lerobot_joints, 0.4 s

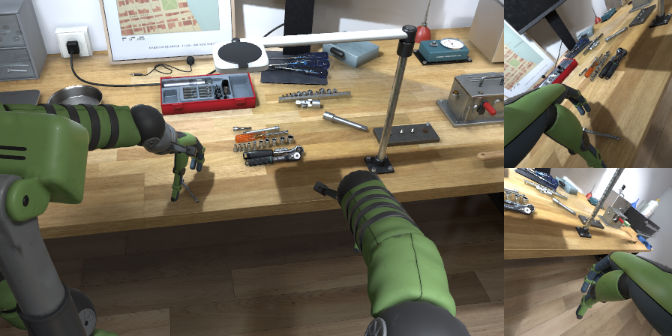R joints -19 8 7 117 -55 39 58, 550 -125 825, 0 0 -100, 100 0 0, 26, tips 15 21 147, 23 61 144, 6 61 143. L joints 18 -15 26 131 -45 37 48, 452 282 839, -1 2 -100, -96 -27 0, 94, tips 15 14 145, 23 -94 144, 6 -95 144. Torso joints 167. Camera -140 -351 1628, 60 45 -66, 60 -80 0
{"right_j1.pos": -18.7, "right_j2.pos": 8.3, "right_j3.pos": 6.5, "right_j4.pos": 117.3, "right_j5.pos": -55.4, "right_j6.pos": 38.8, "right_j7.pos": 58.2, "right_grip.pos": 22, "right_thumb_x.pos": 15.3, "right_thumb_y.pos": 20.6, "right_thumb_z.pos": 146.6, "right_index_x.pos": 23.0, "right_index_y.pos": 61.5, "right_index_z.pos": 143.9, "right_middle_x.pos": 6.0, "right_middle_y.pos": 61.3, "right_middle_z.pos": 143.5, "left_j1.pos": 17.9, "left_j2.pos": -15.3, "left_j3.pos": 25.8, "left_j4.pos": 130.9, "left_j5.pos": -44.7, "left_j6.pos": 37.3, "left_j7.pos": 48.2, "left_grip.pos": 79, "left_thumb_x.pos": 14.6, "left_thumb_y.pos": 14.0, "left_thumb_z.pos": 144.9, "left_index_x.pos": 23.2, "left_index_y.pos": -94.4, "left_index_z.pos": 143.6, "left_middle_x.pos": 6.4, "left_middle_y.pos": -95.0, "left_middle_z.pos": 143.5, "t1.pos": 166.6}

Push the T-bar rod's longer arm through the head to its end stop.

{"right_j1.pos": -18.7, "right_j2.pos": 8.2, "right_j3.pos": 6.5, "right_j4.pos": 117.4, "right_j5.pos": -55.4, "right_j6.pos": 38.8, "right_j7.pos": 58.1, "right_grip.pos": 22, "right_thumb_x.pos": 15.4, "right_thumb_y.pos": 20.3, "right_thumb_z.pos": 146.6, "right_index_x.pos": 23.1, "right_index_y.pos": 61.5, "right_index_z.pos": 144.2, "right_middle_x.pos": 6.0, "right_middle_y.pos": 61.5, "right_middle_z.pos": 143.6, "left_j1.pos": 24.1, "left_j2.pos": -13.7, "left_j3.pos": 37.4, "left_j4.pos": 130.9, "left_j5.pos": -54.4, "left_j6.pos": 48.5, "left_j7.pos": 76.7, "left_grip.pos": 80, "left_thumb_x.pos": 14.7, "left_thumb_y.pos": 14.2, "left_thumb_z.pos": 144.8, "left_index_x.pos": 23.2, "left_index_y.pos": -94.0, "left_index_z.pos": 143.6, "left_middle_x.pos": 6.3, "left_middle_y.pos": -95.3, "left_middle_z.pos": 143.5, "t1.pos": 166.6}
